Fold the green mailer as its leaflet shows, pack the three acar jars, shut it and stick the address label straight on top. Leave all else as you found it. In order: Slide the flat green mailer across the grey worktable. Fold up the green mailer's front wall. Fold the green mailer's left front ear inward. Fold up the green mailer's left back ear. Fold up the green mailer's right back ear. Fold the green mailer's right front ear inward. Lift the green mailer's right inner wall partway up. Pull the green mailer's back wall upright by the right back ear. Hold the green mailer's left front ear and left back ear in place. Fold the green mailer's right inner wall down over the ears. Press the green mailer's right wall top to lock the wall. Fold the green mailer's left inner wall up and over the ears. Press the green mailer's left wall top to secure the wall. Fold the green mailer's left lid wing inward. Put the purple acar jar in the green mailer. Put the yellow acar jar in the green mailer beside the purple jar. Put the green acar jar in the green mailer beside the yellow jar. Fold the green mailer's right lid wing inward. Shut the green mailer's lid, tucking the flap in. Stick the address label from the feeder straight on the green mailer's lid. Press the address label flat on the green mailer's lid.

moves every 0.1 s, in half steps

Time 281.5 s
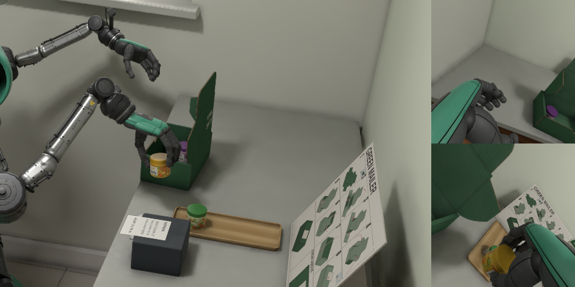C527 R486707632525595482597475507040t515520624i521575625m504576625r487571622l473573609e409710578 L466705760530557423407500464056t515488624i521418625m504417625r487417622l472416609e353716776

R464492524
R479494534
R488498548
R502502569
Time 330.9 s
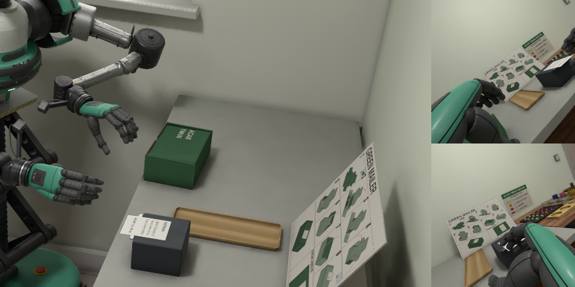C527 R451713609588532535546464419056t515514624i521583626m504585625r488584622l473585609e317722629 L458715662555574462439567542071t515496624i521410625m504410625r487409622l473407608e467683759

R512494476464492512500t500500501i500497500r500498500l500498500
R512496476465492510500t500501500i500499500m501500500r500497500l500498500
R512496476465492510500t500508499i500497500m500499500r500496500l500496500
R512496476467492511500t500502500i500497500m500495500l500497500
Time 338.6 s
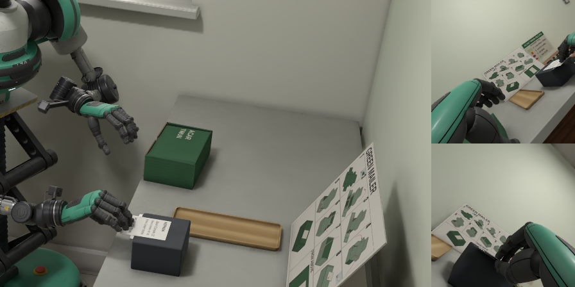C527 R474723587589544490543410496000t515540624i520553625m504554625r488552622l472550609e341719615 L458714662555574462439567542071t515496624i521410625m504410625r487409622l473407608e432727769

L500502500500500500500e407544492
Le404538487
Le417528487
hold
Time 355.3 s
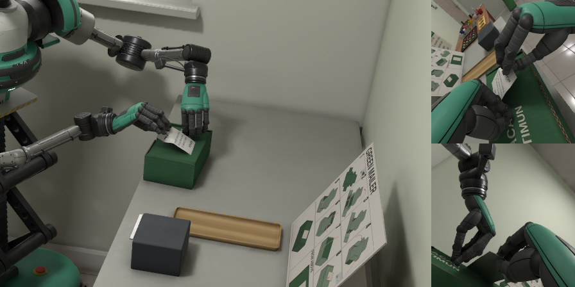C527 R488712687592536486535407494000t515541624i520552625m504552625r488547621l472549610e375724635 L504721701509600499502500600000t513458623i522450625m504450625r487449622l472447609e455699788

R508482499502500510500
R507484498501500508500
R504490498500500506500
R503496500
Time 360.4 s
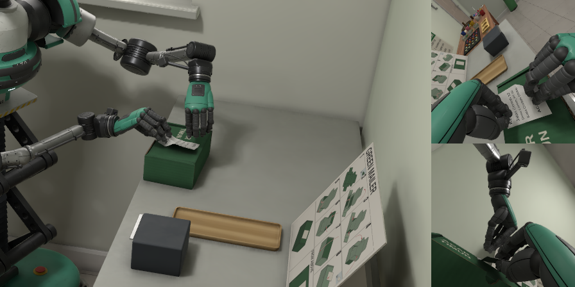C527 R489718689589541479540409491000t514541624i520551625m505556627r487547622l472549610e376726640 L506715688509600500503500600000t513457623i522449626m504449625r487449622l472447609e460696776

L497528482
L499528492
L500522497
L502518501
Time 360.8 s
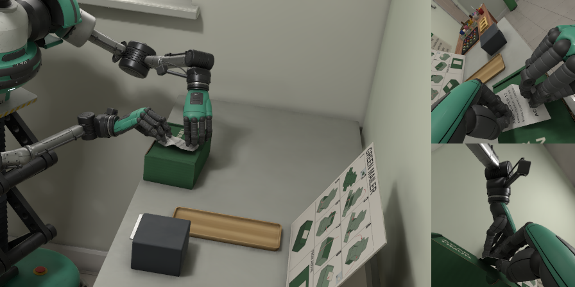C527 R489718689589541479540409491000t514541624i520551625m504555626r487546621l472549610e376726640 L506720686509600500503500600000t513457623i522449626m504449625r487449622l472447609e459698775

Rt502508498i500497499m500493497 L502516501
R503500497t501503499i500499500m500497499 L500512500
R503498497t500499500i500501500m500501500r500501500
R503496497m500501500r500502500l500502500
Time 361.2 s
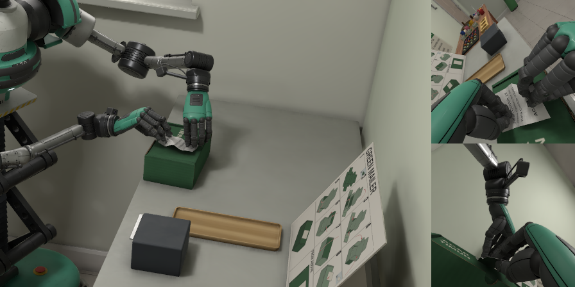C527 R489718689589541479540409491000t514540624i521552625m504557627r487547621l472549610e376726640 L506720686509600499502501600000t513458623i522451625m504449625r487449622l472447609e459699775

R501496498t500501500i500499500m500499500r500501500l500501500
R503494500t500499500i500500499m500500499l500501500
R503492500t500496500i500503500m500504500r500503500l500504500
Rt501490500i500514501m500508499r500513500l500511500 Lt501498499
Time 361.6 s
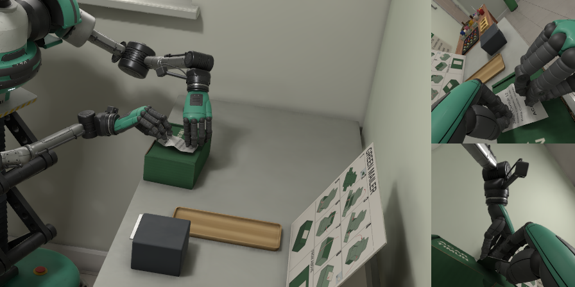C527 R489716688589541479540409491005t513537624i521554625m504559626r487550621l472553609e377726640 L506720686509600499502501600000t513458623i522451625m504449625r487449622l472447609e459699775

Rt502490499i500510500m500506499r500511500l500513500 Li501499500
Rt502491500i500505500m500502500r500509500l500509500 Lt501499499
Rm500499500r500505501l500505500
Rm500499500 Lt501495499i500499500m500501500
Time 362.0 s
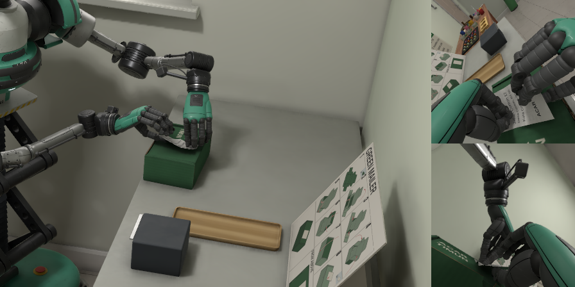C527 R489716688589541479540409491021t515527624i521562625m504562626r487562621l472565610e377726640 L506721686509600499502501600000t513459622i522452625m504450625r487449622l472447609e459699775

Lt502490497i499502499m500503499
R497500500t501501500 Lt503486496i499504498
R485498503t501502500
R471496507t500503500
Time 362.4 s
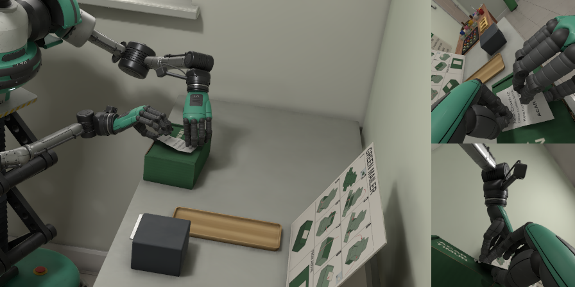C527 R488716689589541479540409491020t516527625i521562625m504562626r487562622l472565610e376726640 L506721686509600499503500600000t513456623i522452625m504450625r487449622l472447609e459699775

R464494509t500504500
R465492507t499504499e485504493
R466492506t499504499e486504491 Lt504488496i498505497
R471494504e487504494
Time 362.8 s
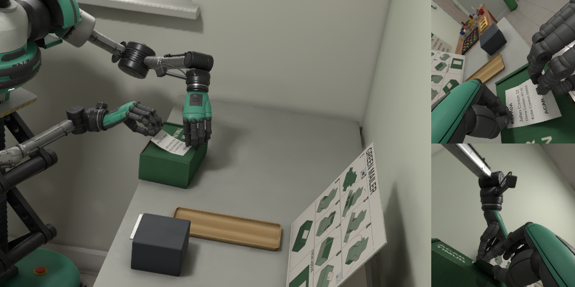C527 R481715690589541479540409491017t515531624i521562625m504562626r487562622l472565610e373727639 L506721686509600499503500600000t512456623i521452625m504450625r487449622l472447609e459699775

R478498505e488504498 Lt504488496
R483498504e491502498 L503510503t504489497i499504498
R490500502
Lt504491497i500504498
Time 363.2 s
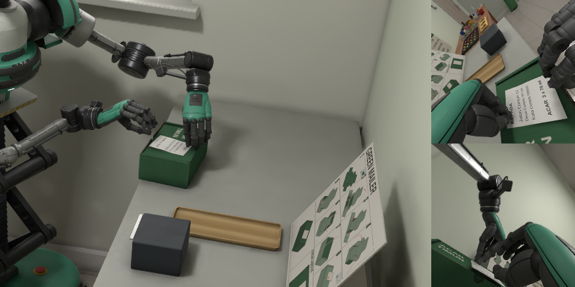C527 R477714691589541479540409491016t515531624i521562625m504562626r487562622l472565610e370728638 L506720686509600499503500600000t512455623i521451625m504449625r487449622l472447609e459699775

Lt504492498i500504499m501503499
Lt504494498i500503499
Lt503495499i499502499m500502499
hold
Lm500503499
R503500500 Lt503493498i500504499
Lt503494498
Lt503495498
Li499503499
hold
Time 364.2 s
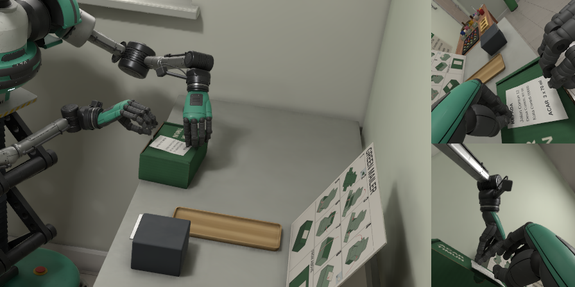C527 R477714691589541479540409491016t515531624i521562625m504562626r487562622l472565610e371728638 L506720686509600499502501600000t513456623i521450625m504449626r487449622l472447609e459699775

R504500501502504507500t500498501i500502500m500502500r500502500l500501500 Lt503493498i499504498
R509498502506508521500
R512496505510510532500t500497500i500503500m500503500r500503500l500503500 Lt503492498i500505498
R513496506512510536500 Lt504491497i499506498m501504498
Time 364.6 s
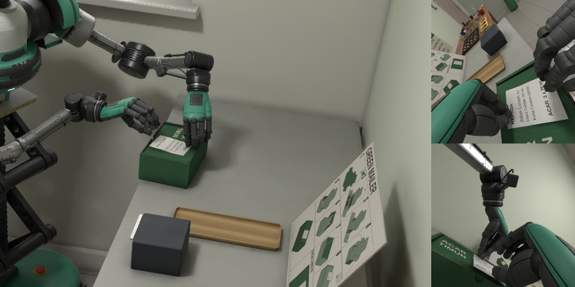C527 R479714691580555477553417484021t515529625i521565625m504565626r487565622l472567610e372729642 L506720686509600499502501600000t513455624i521450625m504449626r487449622l472447609e459699775

R513498506510512535500t500497500i500503500m500503500r500503500l500503500 Li499506498
R513498506510512535500t500498500 Lt503493498i499505498m500503498
R513500506513510534500t500498500i500502500m500502500r500503500l500502500
R515502504513510534500e540486536
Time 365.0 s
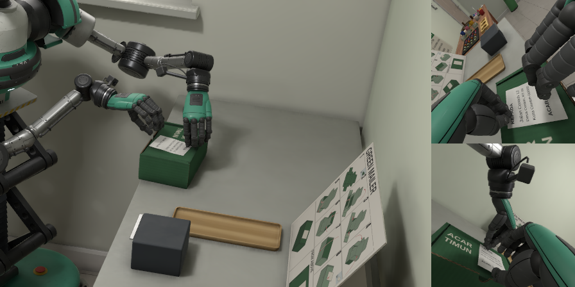C527 R481715693562575477570434472027t515526624i521567625m504568626r487568622l472570610e378729652 L506720686509600499503501600000t512455624i521450626m503448626r487449622l472447609e459699775

R515504504513510534500t500499500r500501500e549476523 Lm501504498
R516506503513510534500e552470516
R516508503514510533500e550468516
R516510503514510533500e548466514 Lt503492497
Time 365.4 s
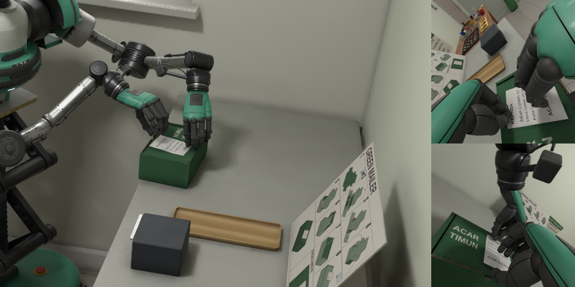C527 R483717693541589481581455462027t515526624i521568625m504568626r487569622l472570610e388723656 L506720686509600499503501600000t512455624i521450625m504448626r487449622l472447609e459699775

R514512502511506527500e537470505
R510516498e521482494
R508514496502502504500e509490486 Li499506498
R510508495e509492484 Lt503492497
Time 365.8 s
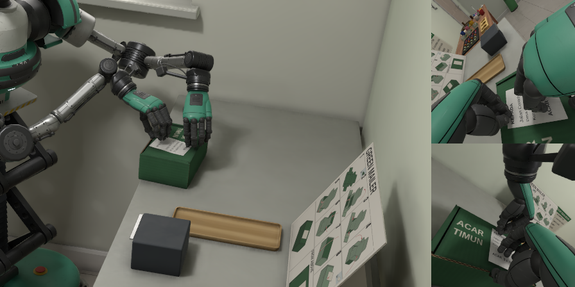C527 R484720693532593484583464458028t515525624i521568625m504568626r487569622l472570610e393719656 L506720686509600499503501600000t512455623i521450626m504448626r487449622l472447609e459699775

R510500495e510488485
R510502495e509490484 Lt503493498i500505498
R510504495e506492487
hold
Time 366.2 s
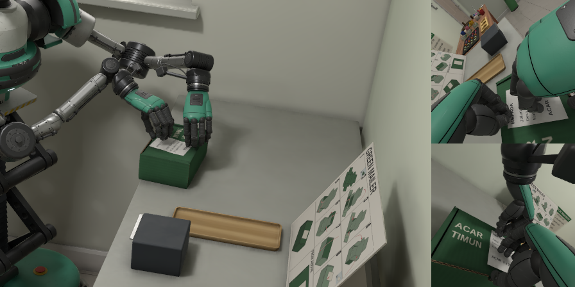C527 R485719693532594484583465458031t514522625i521568625m504568626r487569622l472570610e395716653 L506720686509600499502501600000t513455624i522450626m504448626r487449622l472447609e459699775

R505506497500500500500t501505499 Lt503498499i499503499m500503499
Lt503495498i499504498
Rt501506499 Lt503492497i499505498m500504498
Rt502507499 Lt503490497i499506498m500504498
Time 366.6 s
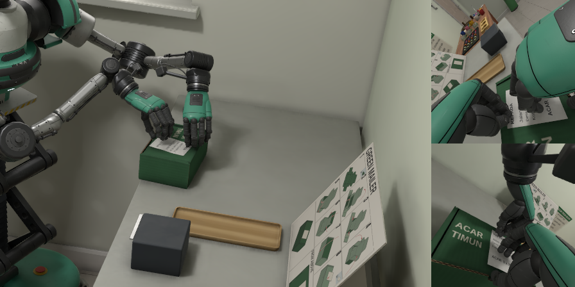C527 R485720693531594484584465458031t514522625i521568625m504568626r487569622l472570610e395716653 L506720686509600499502501600000t513455623i521449625m504448626r487449622l472447609e459699775

R503504497498500496500 Lt503490496i499507497
R503502497495498490500t502508499e499498483 Lt503492497i499506498
R501500498493498486500t502508499 Lt503494498i499505498
R503498500493498486500t502509499e501492474 Lt503493498m501504498
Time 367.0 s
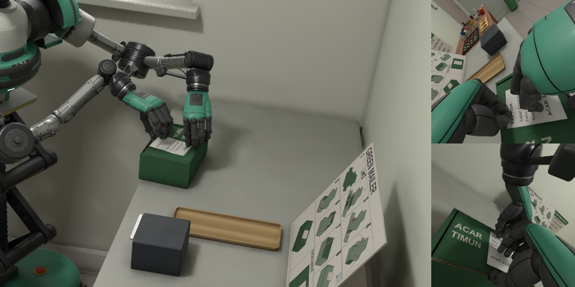C527 R485719693537591482582459460031t515522625i521568625m504568626r487569622l472570610e395716651 L506720686509600499502501600000t512455623i521450626m503449626r487449622l472447609e459699775

R503500500495498488500 Lt503493498
Rt502510499 Lt504492497
hold
Rt501510498 Li500506498
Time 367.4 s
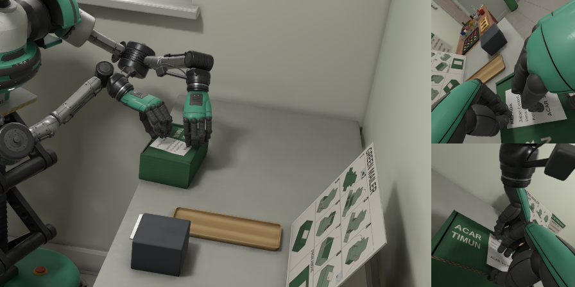C527 R485719693541589481581455461030t515523625i521568625m504568626r487569622l472570610e395715648 L506720686509600499502501600000t512455623i521450626m504448626r487449622l472447609e459699775

Rt502511498 Lt504491497
hold
Lt503492498i499505498
Rt502511497 Lt503493498
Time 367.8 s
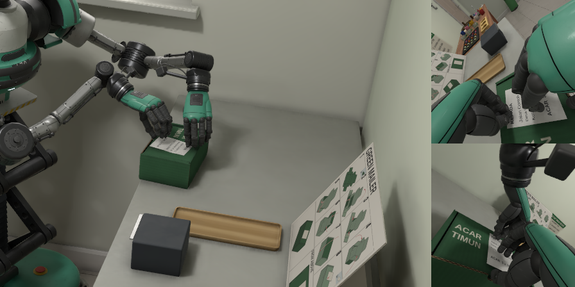C527 R485719693540589481581455461029t515524625i521568625m504568626r487569622l472570610e395715648 L506720686509600499502501600000t513455624i521450626m504448626r487449622l472447609e459699775

Rt502512497
Lt503494498i499504498m500503498
Lt502500499i500501499m500502499
hold
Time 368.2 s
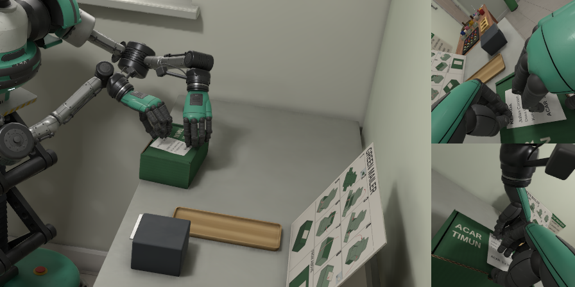C527 R485719693540589481581455461028t515525624i521568625m504568626r487569622l472570610e395715648 L506720686509600499502501600000t512456623i521449625m504448626r487449622l472447609e459699775

Rt501510498 Lt502499499
R507500495
R510500495e508490491 Li500501500
R512500495e512486489
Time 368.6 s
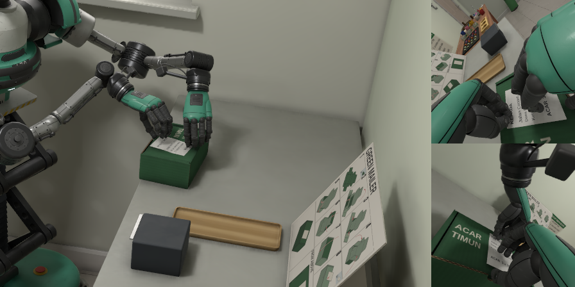C527 R485719693541589481581455462028t516525625i521568625m504568626r487569622l472570610e396715648 L506720686509600499502501600000t513456623i521450625m504449626r487449622l472447609e459699775

R512502495t501511497
R510502495
Rt501512497
Li501500500
hold
Rt500512498 Lt501499499
R505502497497502495500t500513498
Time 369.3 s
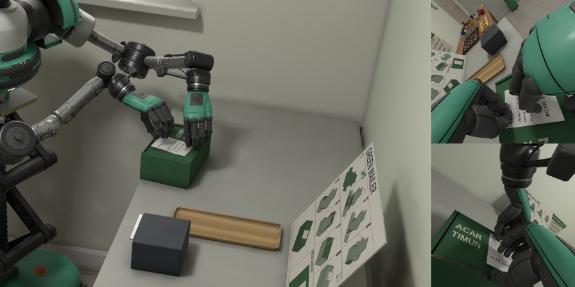C527 R486719693540589481581455461029t515524624i521568625m504568626r487569622l472570610e397714647 L506720686509600499502501600000t513456623i522450625m504448626r487449622l472447609e459699775

R496500502491502482500e483518504
R490500505486500470500e472528502
R490498505483498465500t501512497
R495498503483496465500
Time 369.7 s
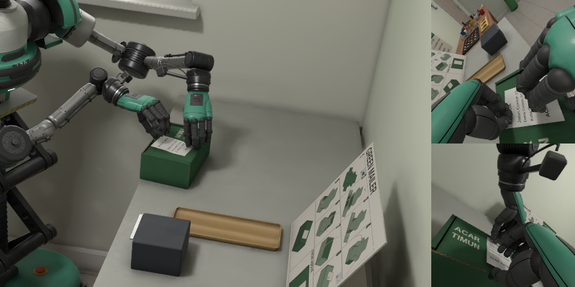C527 R484718694554580474572440466026t515527625i521568625m504568626r487569622l472570610e393717647 L506720686509600499502501600000t513457623i522450625m504449626r487449622l472447609e459699775

R496498502486494464500
R497500500486494464500
R503500500484496463500t502510497
R507500498487496468500
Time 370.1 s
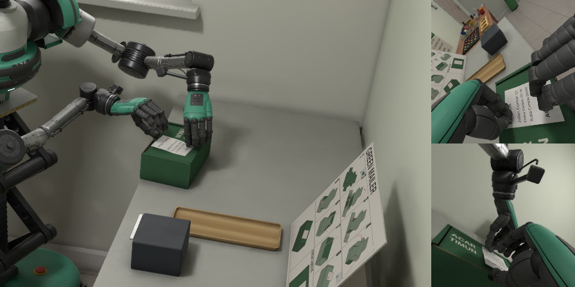C527 R483718695572562469557421476028t515525624i521568625m504568626r487569622l472570610e390718643 L506720686510600499502501600000t513457623i522450625m504448626r487449622l472447609e459699775

R508500496493498481500
hold
hold
R505496497504504511500
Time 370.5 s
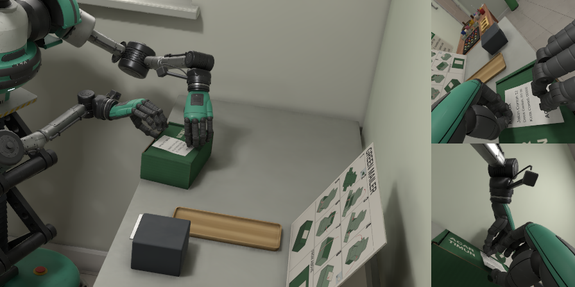C527 R484717695577556469551417478029t515524624i521568625m504568626r487569622l472570610e389719642 L507720686510600499502501600000t513457622i522450625m503448626r487449622l472447609e459699775

R504494498509508523500i500501500m500501500l500501500
R506494500512508529500t500507499e513496522
R506498500514504530500t499493502i500501500r500501500
R510498498515504531500t499490503
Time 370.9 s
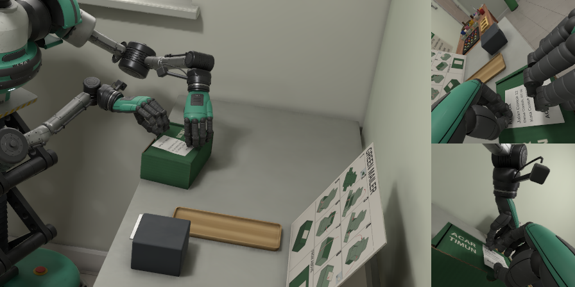C527 R484717694563571471565430470021t516533623i521569626m504569626r487569622l472571610e391718646 L507720686510600499502501600000t513457623i522450625m504448626r487449622l472447609e459699775

R508500496516504534500t499491502i500501500m500501500l500501500
R510500495516502534500e524482512
R511500496515502531500i500501500r500501500l500501500e530472502
R511498496515504531500e527476512
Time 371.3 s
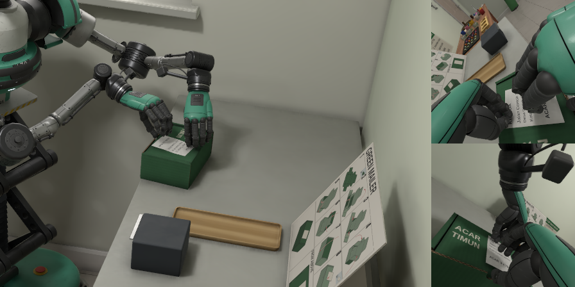C527 R485718694544587479578451461031t515524625i521570626m504570626r487570622l472572610e396715649 L507720686510600499502501600000t513457623i522451625m504448626r487449622l472447609e459699775

R511500496515504531500e509500539
R515504494515502531500e498514561
R519510493514502530500e496512567
R516508493509500521500e501504545
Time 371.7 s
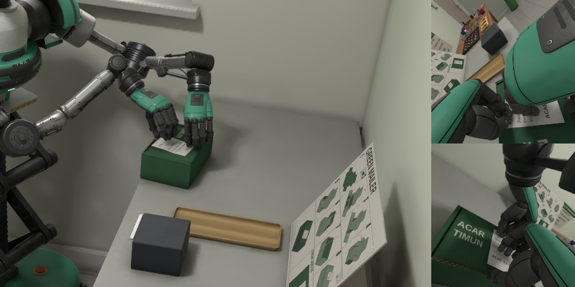C527 R488719693523597488586474455031t515524625i521570626m504570626r487571622l472572610e397716659 L507720686510600499502501600000t513457623i522450625m504448626r487449622l472447609e459699775

R511504496
hold
Rt501502499
Rt501503499
Rt502504499
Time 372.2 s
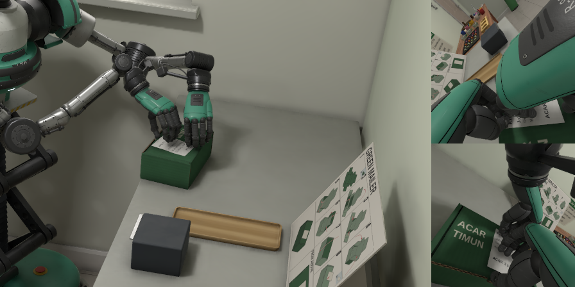C527 R489720693519598490587478455035t514520625i521570626m504570626r487571622l472572610e397716662 L507720686510600499502501600000t513457623i522450625m503448626r487449622l472447609e459699775

Rt502505499
R504500498500500497500
R507498498498500493500t502506499
R503496500491500482500t502507499e497500476
R499494502485500471500t503509499e496500458
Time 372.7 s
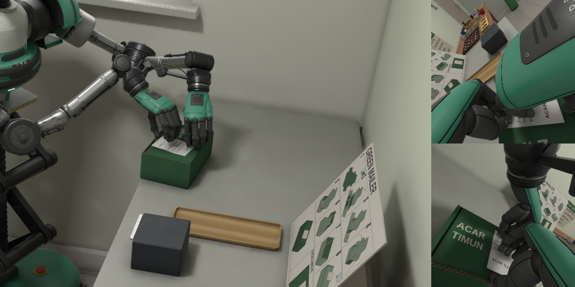C527 R489719693524596488586473456037t514518624i521570626m504570626r487571622l472572610e397716660 L507720686510600499502501600000t513457623i522450625m503448626r487449622l472447609e459699775

R497494503483500465500t503511499e496498449
R496494505483498465500t503513499e499494449
R496496502483498465500t504514499e499490452
R497496500483498465500t504516498
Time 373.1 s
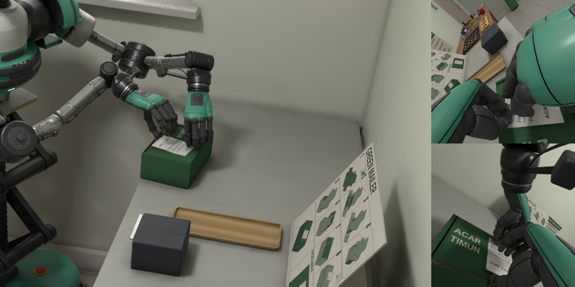C527 R488717694546586477577448462039t513517625i521570626m504570626r487571622l472572610e396715650 L507720686510600499502501600000t513457623i522450625m503448626r487449622l472447609e459699775

R497498500484498463500t505518498
R499498502484496463500t505519497e482514484
R500498500484496463500t505521496
R501498498484498463500t505522496
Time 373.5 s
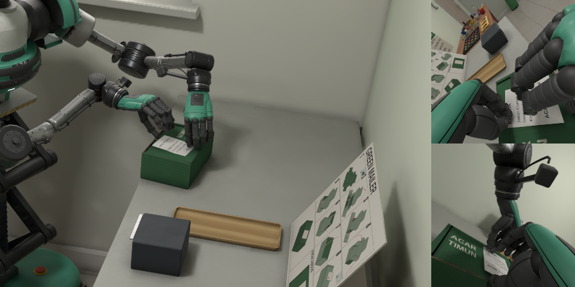C527 R487716694565570470563428471039t514516625i521570626m504570626r487571622l472572610e393717646 L507720686510599499502501600000t513457622i522450625m503447626r487449622l472447609e459699775

R501498498483498462500t505524495
R501498498483498462500t504525495 Lt502498500m501504498
R501496496484498460500t503526494
R504496495484498460500t503526494e503492490 Li499501500
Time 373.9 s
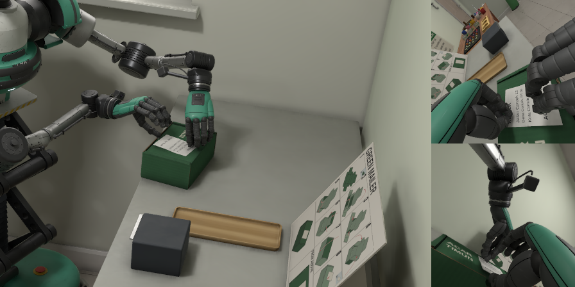C527 R485715696580549465545413481037t517518625i521570626m504570626r487571622l472572610e391718644 L508720686511599499502501600000t513456623i523449625m503445627r487449622l472447609e459699775

R505496494482498459500t502526494
R506496492484498460500t502526493
R509498489489500473500
R503500500496498489500t498493502
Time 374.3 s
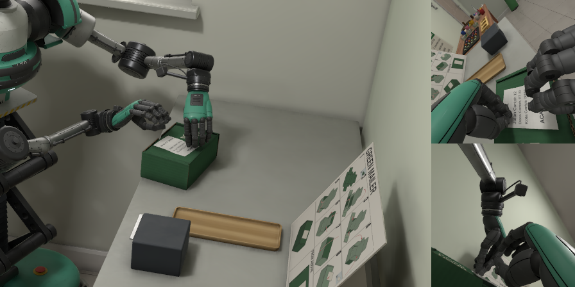C527 R486714695589525463524403490012t519543619i521570626m504570626r487571622l472572610e392717643 L506720686510600499502501600000t512457623i521451625m504448625r487449622l472447609e459699775

Rt497482506
Rt497483505
Rt498490502
hold
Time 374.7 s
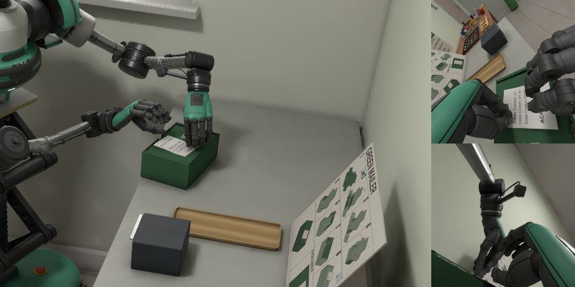C527 R486714695590524463523403491030t515525624i521570626m504570626r487571622l472572610e392716643 L506720686509600499502501600000t512457623i521450625m504449625r487449622l472447609e459699775

hold
R499500502 Li501499500
hold
Lt501498499
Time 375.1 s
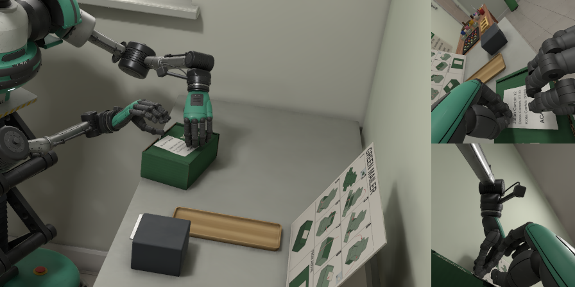C527 R486714695590524463522403491031t515524624i521570626m504570626r487571622l472572610e392716643 L506720686509600499502501600000t513457623i522450625m504449625r487449622l472447609e459699775

Lt501498499
hold
R483500496500502500500 L497502503
R451498490500504500500 L496486502499504502500
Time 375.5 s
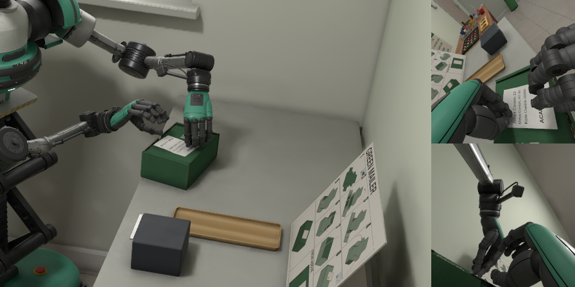C527 R483714694589524462522403490031t515524624i521570626m504570626r487571622l472572610e391717643 L506720686509600499503500600000t513457623i522449625m504449625r487449622l472447609e459699775

R431496486500504500500e472510468 L493476502497508503500t501499500m500501499r500499500l500499500
R431494486500504500500e475506471 L490474505496512505500t501504501i501496501m500498500r500496500l500496500
R451494490 L486484507495516506500t501508501i500492501m500494500r500493500l499493500
R477498496 L485492511494516508500t500514501i500485502m500494499r500490500l500489500
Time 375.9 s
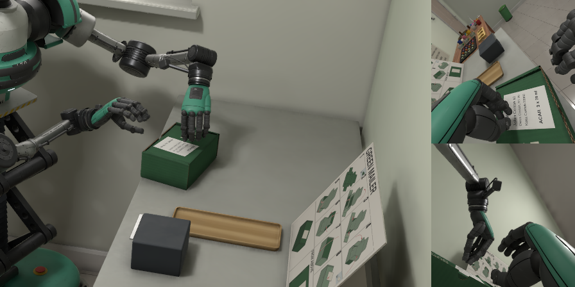C527 R471713692589524461522403490032t515524624i521570626m504570626r487571622l472572610e386719637 L504716687505600495512504599004t514463624i523443626m504445625r487444622l472442609e460698775

R496500499 L485496511494516508500t500506501i499494500m500495500r500495500l500495500
L484498513494516508500t500507500i499494499m500492500r500493500l500493500
L481500510494518508500t501503500i499499499m500494501r500496500l500496500
L477502512495518506500t501508500i499493499m500491500r500492500l501492500
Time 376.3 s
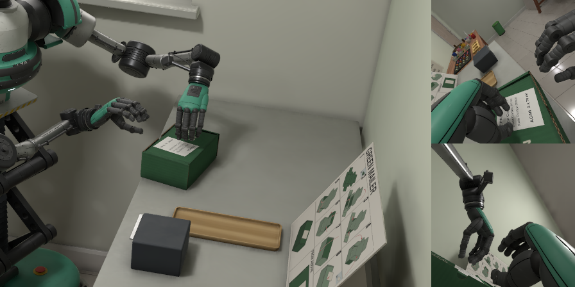C527 R471713692589524460522403490032t515524624i521570626m504570626r487571622l472572610e386719637 L500716689499600491523509597020t514471624i522436626m504436625r487436622l472434609e459699776

L474504512493518505500t501503500i500497499m500496500r500497500l501497500
L470508514493516505500t501506501i500493500m500493500r500493500l500493500
L467510514492516504500t501503500i500497500m500497500r500496500l500496500e489508522
L464508514493518502500t500508500i499492500m500492500r500492500l500492500
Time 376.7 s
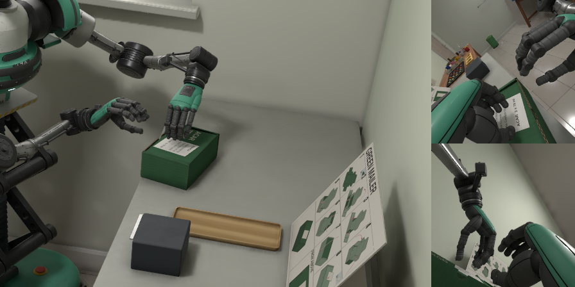C527 R471713692589524460522403490032t515524624i521570626m504570626r487571622l472572610e386719637 L494718692495599486534515593033t515477624i521429625m504429625r487428622l473427610e457701779

L473506511493514502500t500509500i499491500m500491500r500491500l500491500
hold
hold
L500500500
hold
